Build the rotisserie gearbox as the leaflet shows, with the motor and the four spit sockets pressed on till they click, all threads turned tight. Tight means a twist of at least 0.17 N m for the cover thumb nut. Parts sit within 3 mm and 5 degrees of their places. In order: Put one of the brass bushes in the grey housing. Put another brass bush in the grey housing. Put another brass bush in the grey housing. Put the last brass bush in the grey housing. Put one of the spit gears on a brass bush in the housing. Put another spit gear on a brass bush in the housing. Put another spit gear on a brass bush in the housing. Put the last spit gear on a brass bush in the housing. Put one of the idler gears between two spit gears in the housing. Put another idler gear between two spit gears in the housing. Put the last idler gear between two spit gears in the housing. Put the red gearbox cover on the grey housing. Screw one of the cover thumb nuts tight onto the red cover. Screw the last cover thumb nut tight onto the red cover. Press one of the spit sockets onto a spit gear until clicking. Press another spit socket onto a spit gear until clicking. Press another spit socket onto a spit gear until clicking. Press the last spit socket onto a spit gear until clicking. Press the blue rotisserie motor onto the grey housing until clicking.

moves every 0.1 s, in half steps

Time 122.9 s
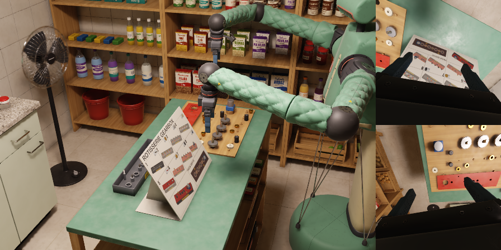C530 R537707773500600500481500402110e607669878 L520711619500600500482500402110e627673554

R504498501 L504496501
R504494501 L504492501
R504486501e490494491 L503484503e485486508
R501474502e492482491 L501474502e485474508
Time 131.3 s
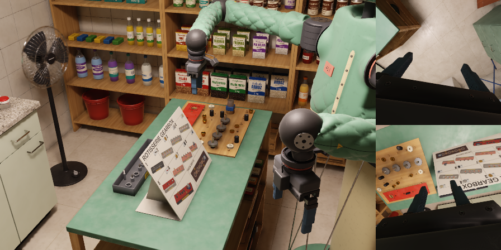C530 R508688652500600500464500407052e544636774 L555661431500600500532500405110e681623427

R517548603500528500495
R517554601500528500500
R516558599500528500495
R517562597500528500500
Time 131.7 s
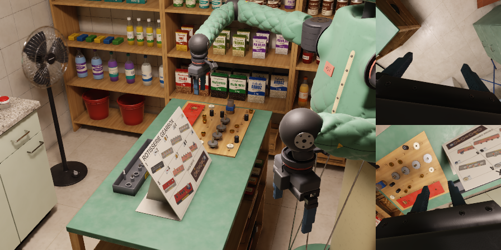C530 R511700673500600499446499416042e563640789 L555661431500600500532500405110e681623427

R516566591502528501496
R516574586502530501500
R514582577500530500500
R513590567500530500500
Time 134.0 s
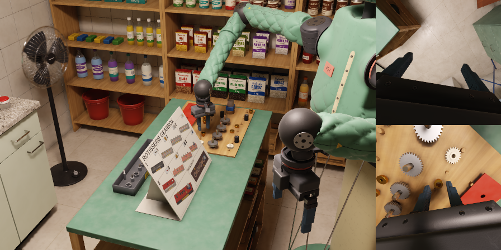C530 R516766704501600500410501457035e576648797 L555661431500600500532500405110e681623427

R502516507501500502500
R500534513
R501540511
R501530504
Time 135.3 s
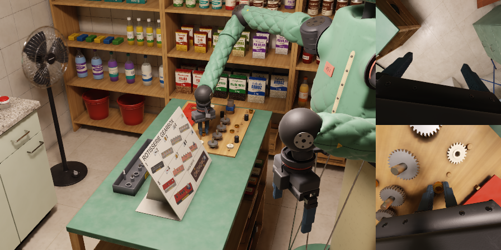C530 R516774706499600500410499457023e574650795 L555661431500600500532500405110e681623427

R501474502
R498450501
R477428499500506500500
R453422496500512500500
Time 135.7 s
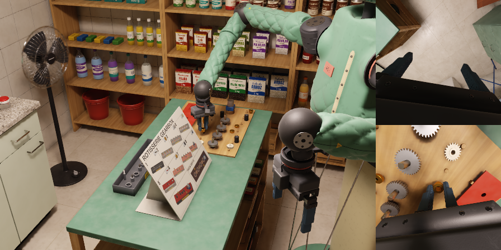C530 R514765706499600500409499459023e577648797 L555661431500600500532500405110e681623427

R424430496501518498500
R404452494500522500500
R390474492500524500500e434510463
R388486491500526500500e427508457
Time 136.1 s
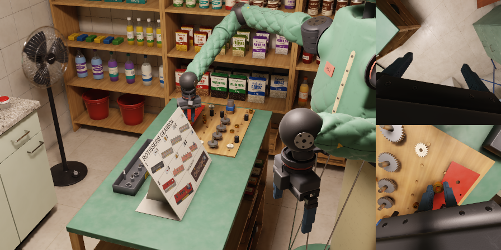C530 R499755704500600500405500470023e570648793 L555661431500600500532500405110e681623427

R386490489499528502500e421510449 L503496503
R394494485499528502500
R393496474501528502500
R399496461501530502500
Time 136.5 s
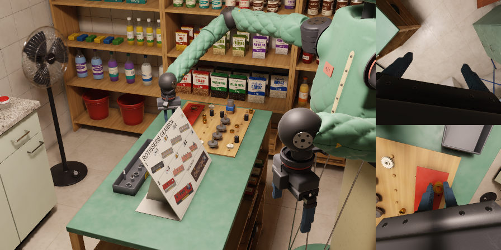C530 R473754701500600500400500492023e556650784 L555661431500600500532500405110e681624427

R410496444499530502500
R424498425500532500500e414516420
R448498409499530502500e418512419
R465498393499528502500
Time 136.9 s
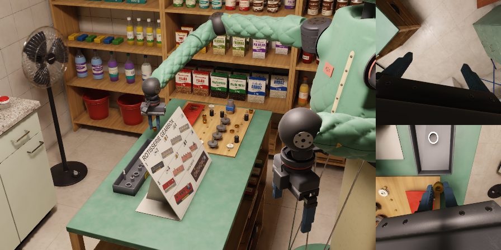C530 R456754686500600500401500515023e540653770 L555661431500600500532500405110e681624427

R483506397499526502500
R491512405500522500500
R495520434500516500500
R496524459500510500500
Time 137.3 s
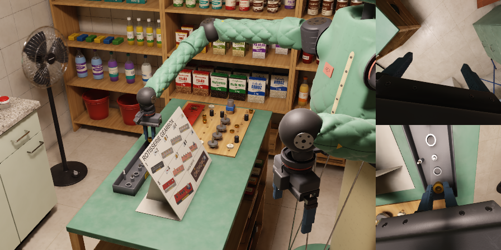C530 R453757666500600500405500530023e530657758 L555661431500600500532500405110e682624427

R500518485
hold
R501498504499500502500
hold
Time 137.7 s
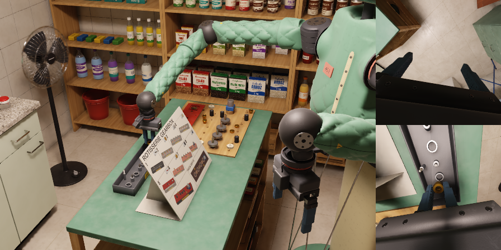C530 R453760664500600500405500532023e529658756 L555661431500600500532500405110e682624427

R501498502
hold
hold
hold
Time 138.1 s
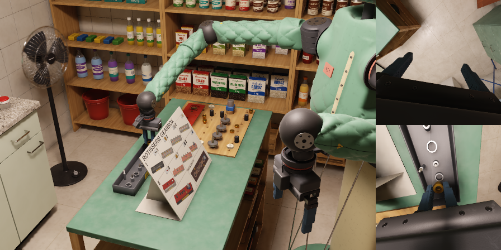C530 R453760664499600500405499532023e529658756 L555661431500600500532500405110e682624427

hold
R503498505
hold
hold
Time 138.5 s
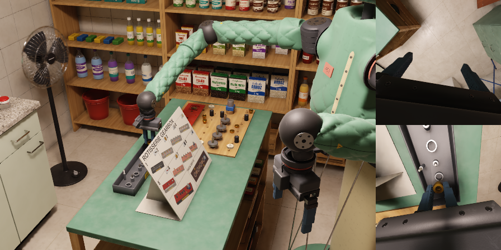C530 R453760665499600500405499532023e529658756 L555661431500600500532500405110e682624427

hold
R498518501
R496540501
R498550501
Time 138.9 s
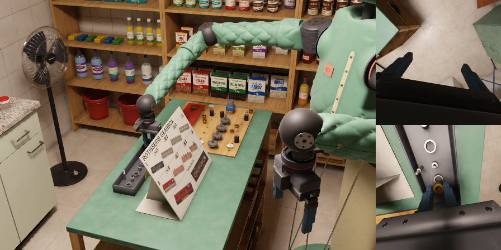C530 R452765665500600500405500532023e528660755 L555661431500600500532500405110e682624427

R499544502
R501534502
R503520503
R501508502
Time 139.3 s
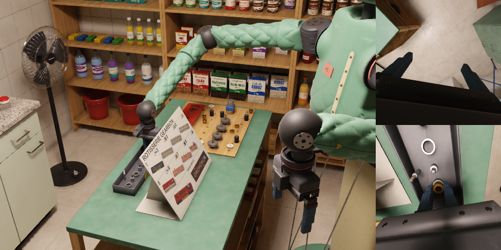C530 R452771664499600500405499532023e528663753 L555661431500600500532500405110e682624427

hold
hold
hold
R503502503
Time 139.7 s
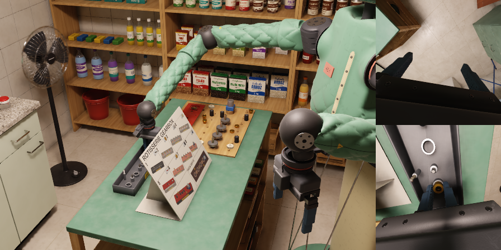C530 R452771664499600500405499532023e528663753 L555661431500600500532500405110e681624427

hold
hold
R505502504
hold
hold
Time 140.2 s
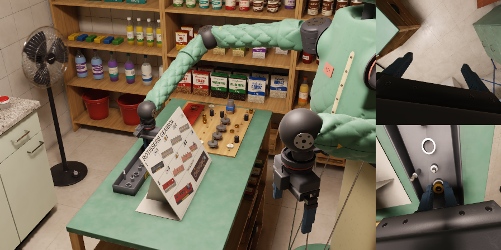C530 R452772665499600500405499532023e528664753 L555661431500600500532500405110e682624427

hold
R501498502
hold
hold
hold
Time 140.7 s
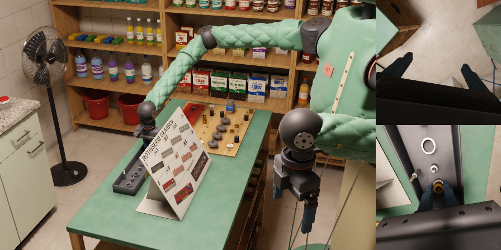C530 R452772665499600500405499532023e528664753 L555661431500600500532500405110e682624427

R501506502
R501514502500500500511e487506479
hold
R501502502
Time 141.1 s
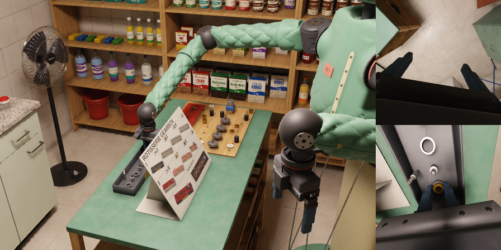C530 R452774665499600500405499532033e527664752 L555661431500600500532500405110e682624427

hold
R501494502
R501474502
R505454506
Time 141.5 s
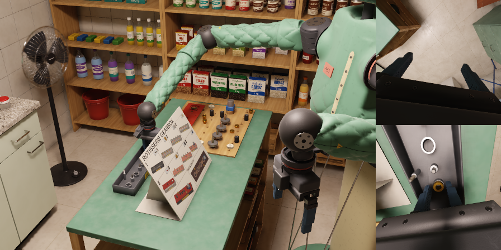C530 R452771665499600500405499532034e527663752 L555661431500600500532500405110e682624427

R520440523
R541440544500500500503
R559454566
R569474575
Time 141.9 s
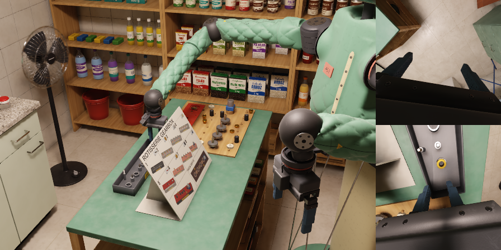C530 R459761672499600501405499532037e535657763 L555661431500600500532500405110e682624427

R576490581499500498500
R576496581e557486559
R575498583e560482558
R575498583
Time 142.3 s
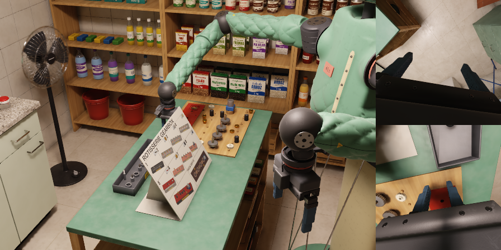C530 R475760689499600500405500532037e549653778 L555660431500600500532500405110e682624427

R575498583
R577498584
R578498582
R578498582
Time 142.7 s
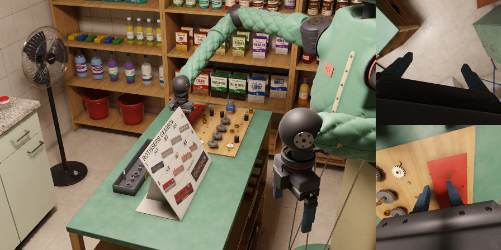C530 R490760706500600500405500532037e566650791 L555661431500600500532500405110e681624427

R576498581
R577500584
R574500579
R576504579
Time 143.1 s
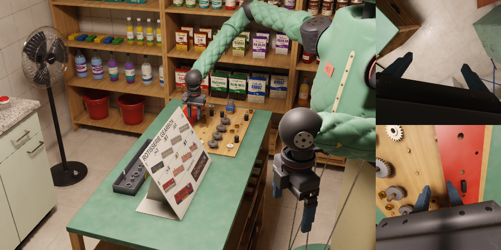C530 R507761725500600500405500532037e585645801 L555660431500600500532500405110e681624427

R569508575
R565516570
R546522549e535492508
R529524530e512502502
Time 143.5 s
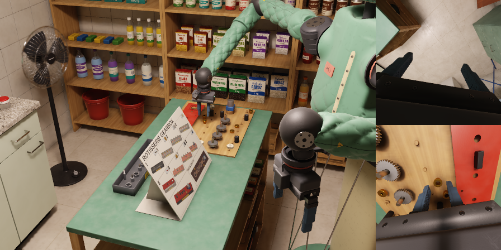C530 R518765737500600500405500532037e598640806 L556660431500600500532500405110e681624427

R511514512e499506498
hold
hold
hold
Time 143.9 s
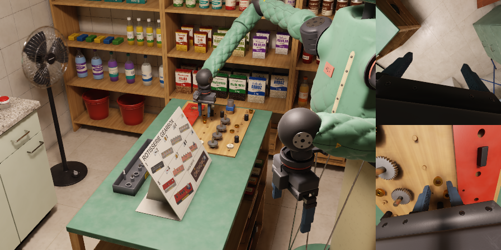C530 R519766738500600500405500532037e599640806 L555661431500600500532500405110e681624427

hold
hold
R502496499
hold
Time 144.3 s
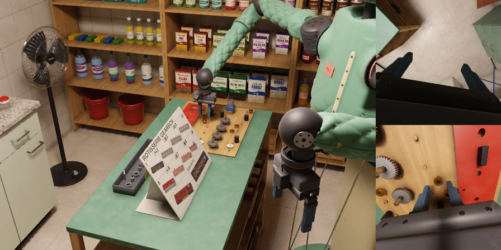C530 R519766738500600500405500532037e599640806 L555660431500600500532500405110e681624427

R502496499
hold
hold
hold
R502518499
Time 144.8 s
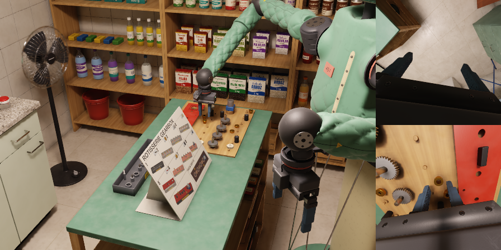C530 R519766738500600500405500532037e600640806 L555660431500600500532500405110e681624427

R502536499
R500540500
R500528500
R502516501
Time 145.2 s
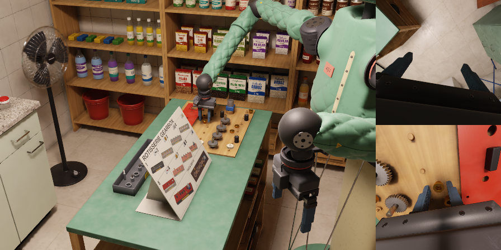C530 R519774738500600500405500532037e595642805 L555661431500600500532500405110e681624427

hold
hold
R502496501500500500463
hold
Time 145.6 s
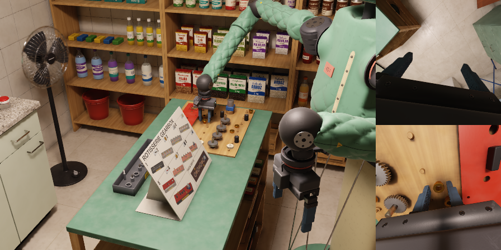C530 R519774738500600500405500532033e595642805 L555660431500600500532500405110e681624427

hold
hold
hold
hold
R502474499
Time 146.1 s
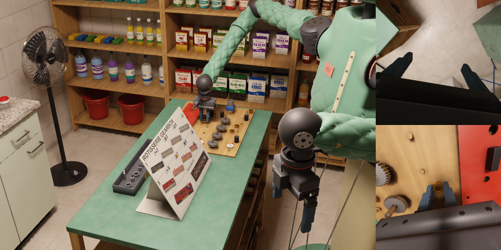C530 R519774738500600500405500532023e595642805 L555661431500600500532500405110e681624427

R497448495
R480428477
R459426454
R441442434
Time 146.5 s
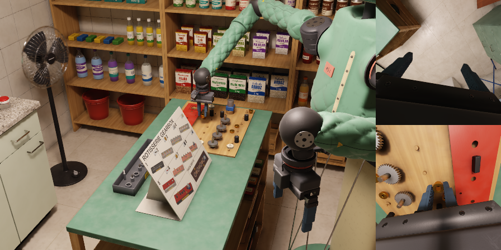C530 R516764735500600500405500532023e596641805 L556660431500600500532500405110e681624427

R426462421
R420482417
R420492419e395526454
R420494417
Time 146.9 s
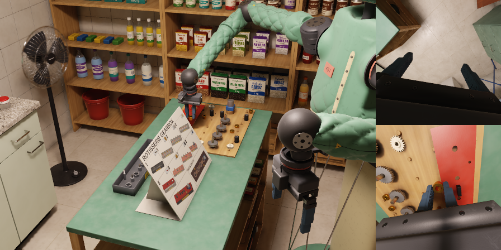C530 R499757717501600500405501532023e578646798 L555661431501600500532500405110e680624427

R422492418
R425496415
R427496415
R424496412e399520426
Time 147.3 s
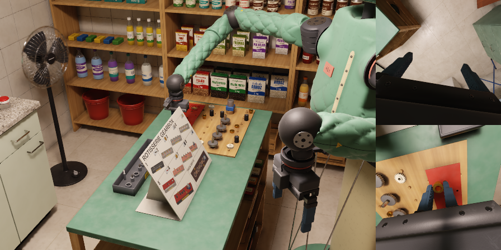C530 R482757699501600500405501532023e559651787 L555660431500600500532500405110e681624427

R426498413
R427498411
R433498411
R432496406
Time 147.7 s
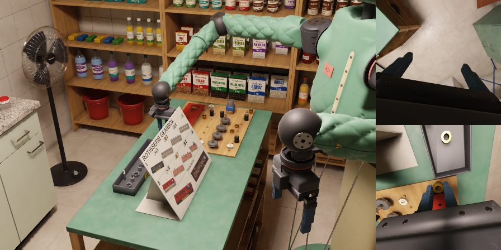C530 R467757680501600500405501532023e542654772 L555661431500600500532500405110e681624427

R438496408
R441498405e423516403
R444500402
R446504402
